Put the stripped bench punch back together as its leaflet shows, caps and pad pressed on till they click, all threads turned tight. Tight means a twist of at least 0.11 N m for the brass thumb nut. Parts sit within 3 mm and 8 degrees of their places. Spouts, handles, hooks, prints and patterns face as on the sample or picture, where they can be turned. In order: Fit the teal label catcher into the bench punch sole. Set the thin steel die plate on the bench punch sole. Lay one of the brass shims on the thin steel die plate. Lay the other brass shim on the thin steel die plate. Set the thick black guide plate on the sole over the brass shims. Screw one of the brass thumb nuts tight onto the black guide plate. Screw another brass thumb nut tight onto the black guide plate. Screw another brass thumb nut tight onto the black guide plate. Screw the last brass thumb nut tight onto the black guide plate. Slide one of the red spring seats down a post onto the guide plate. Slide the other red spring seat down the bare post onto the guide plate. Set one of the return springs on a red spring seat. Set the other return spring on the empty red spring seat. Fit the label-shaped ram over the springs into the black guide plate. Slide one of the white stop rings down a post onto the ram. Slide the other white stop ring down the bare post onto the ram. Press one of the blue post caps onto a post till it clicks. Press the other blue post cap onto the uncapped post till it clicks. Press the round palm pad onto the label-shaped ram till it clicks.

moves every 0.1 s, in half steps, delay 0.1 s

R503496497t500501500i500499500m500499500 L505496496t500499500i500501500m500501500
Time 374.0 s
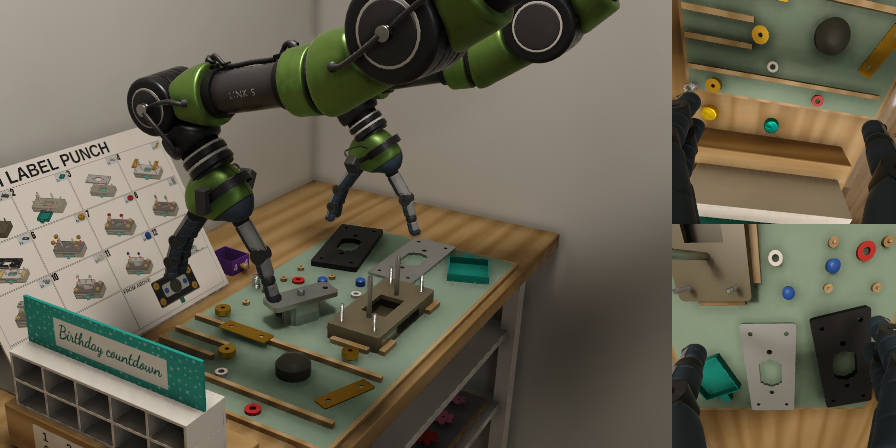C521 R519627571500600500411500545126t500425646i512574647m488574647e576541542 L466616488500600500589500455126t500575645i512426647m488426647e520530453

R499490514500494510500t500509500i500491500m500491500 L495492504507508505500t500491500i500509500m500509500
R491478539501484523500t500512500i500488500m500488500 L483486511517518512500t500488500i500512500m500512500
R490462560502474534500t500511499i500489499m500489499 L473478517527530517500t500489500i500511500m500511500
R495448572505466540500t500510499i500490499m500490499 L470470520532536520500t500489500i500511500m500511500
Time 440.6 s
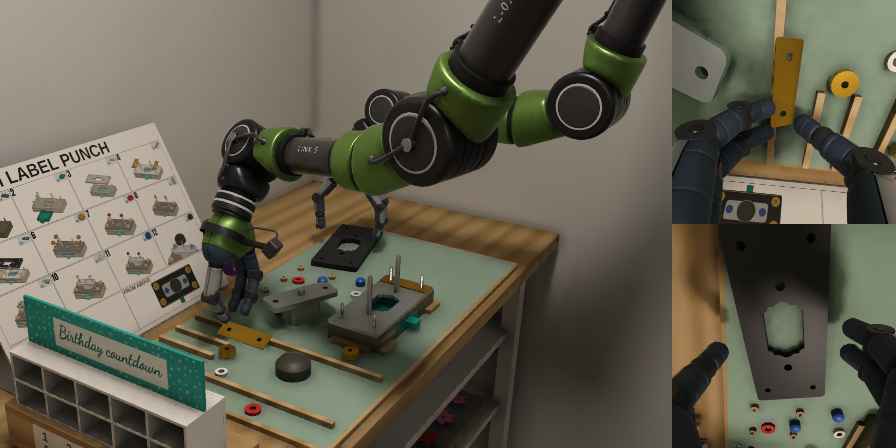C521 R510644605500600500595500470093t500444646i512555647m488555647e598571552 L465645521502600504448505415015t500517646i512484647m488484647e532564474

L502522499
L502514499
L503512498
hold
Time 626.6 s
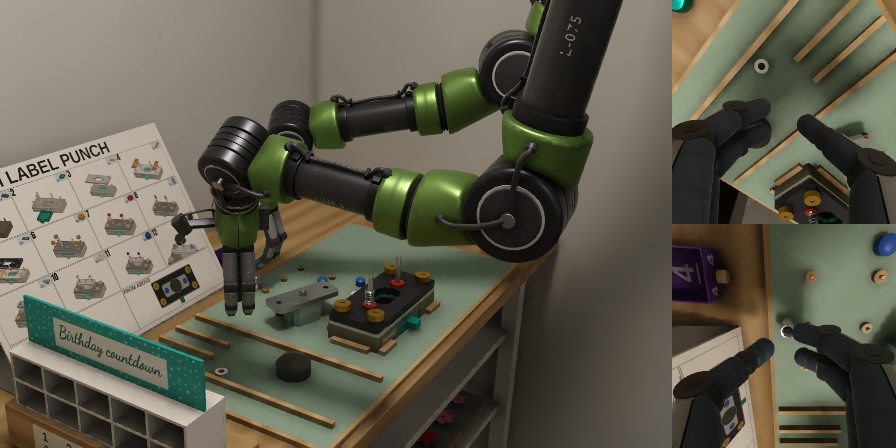C521 R469642562500600500590500456015t500483645i512515646m488516646e567558544 L470631503500600500486500599021t500520646i512481647m488481647e551574448

hold
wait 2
L504498502
R505498501
hold
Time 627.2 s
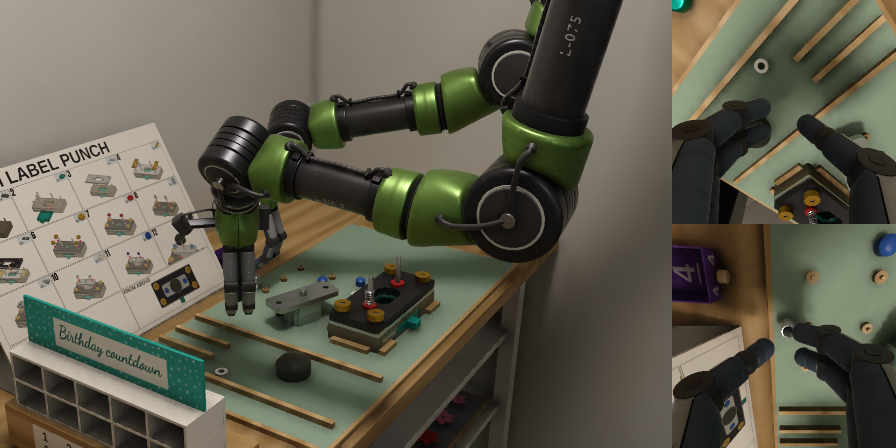C521 R469642563500600500590500456015t500483645i512515646m488516646e567558544 L470631503500600500486500599021t500520646i512481647m488481647e551574448

hold
hold
R502508499
R501520497
R501532497
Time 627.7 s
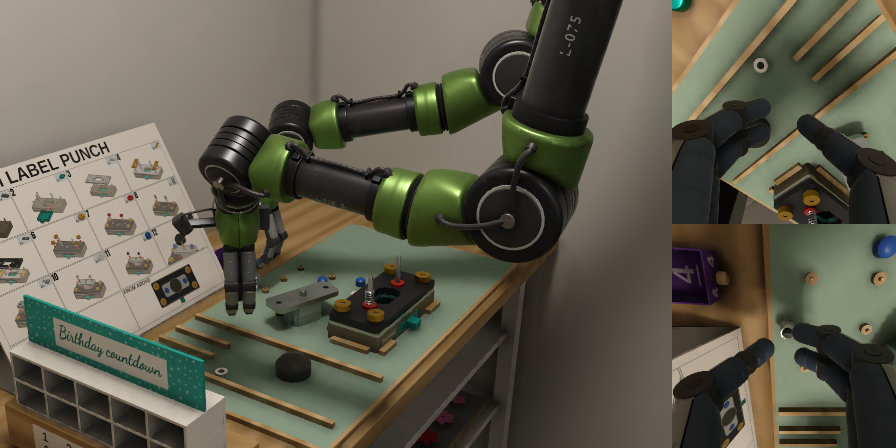C521 R470642563500600500590500455015t500483645i512515646m488516646e567558544 L470631503500600500486500599021t500520646i512481647m488481647e551574448

R501536497
R503532498
R502524499
hold
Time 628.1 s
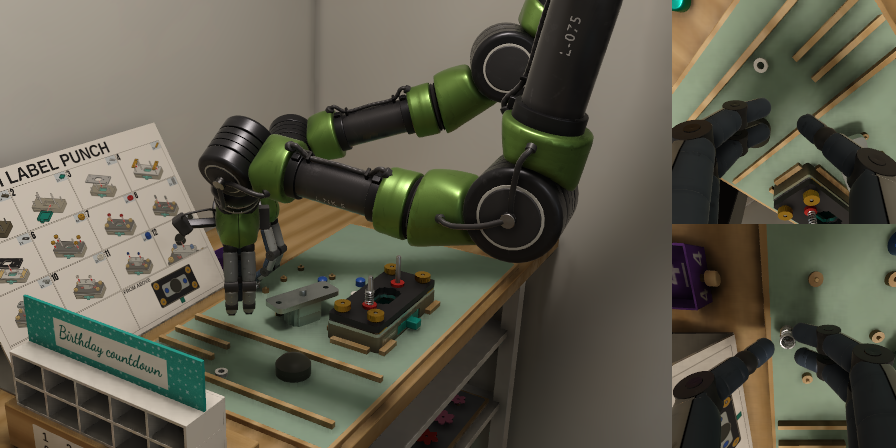C521 R469648562500600500590500456015t500483645i512515646m488516646e563555544 L470631503500600500486500599021t500520646i512481647m488481647e551574448

hold
R503498501
Rt500504500i500496500m500496500
Rt500505500m500495500
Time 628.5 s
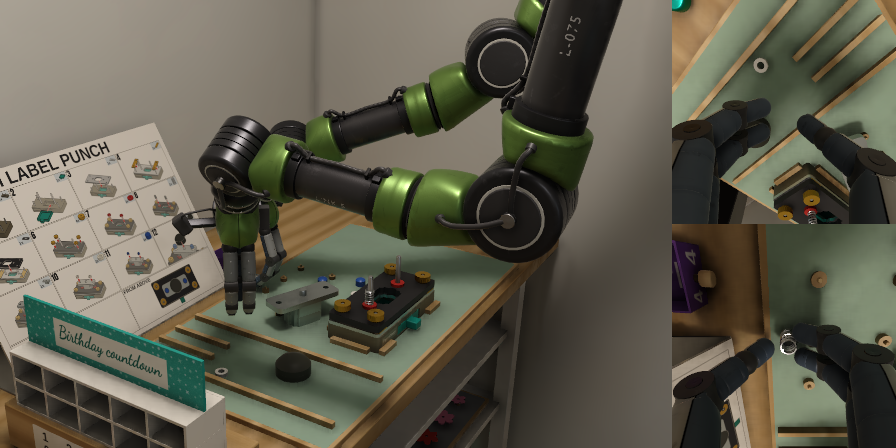C521 R469650562500600500590500456015t500483645i512515646m488515647e561554544 L470631503500600500486500599021t500520646i512481647m488481647e551574448

Rt500505500i500496500m500495500
Rt500505500i500495500m500495500
Rt500505500m500495500
Rt500501500i500499500m500499500
